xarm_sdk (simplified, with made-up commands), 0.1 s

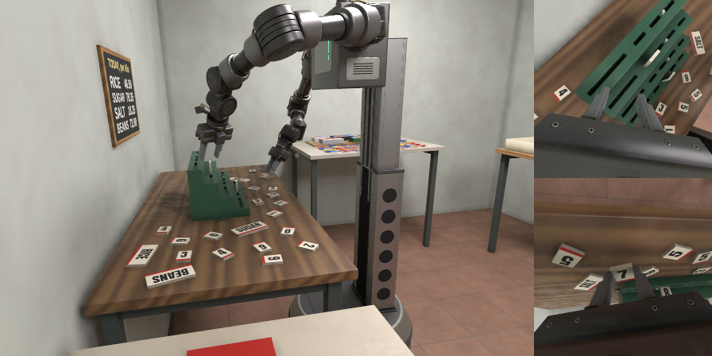R 331 -201 54, 54 19 -82, -34 94 -1, 35. L 582 169 218, 26 -45 -86, -85 -52 1, 47. Base. Camera 520 1291 419, -11 -96 -25, -99 13 -4
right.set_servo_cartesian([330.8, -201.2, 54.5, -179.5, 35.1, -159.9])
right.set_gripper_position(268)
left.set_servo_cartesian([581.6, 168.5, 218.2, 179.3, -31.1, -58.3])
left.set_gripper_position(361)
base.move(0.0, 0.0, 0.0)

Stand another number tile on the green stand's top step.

right.set_servo_cartesian([348.1, -184.3, 105.1, -174.2, 34.7, -151.4])
right.set_gripper_position(191)
left.set_servo_cartesian([581.5, 168.4, 218.4, 179.3, -31.1, -58.3])
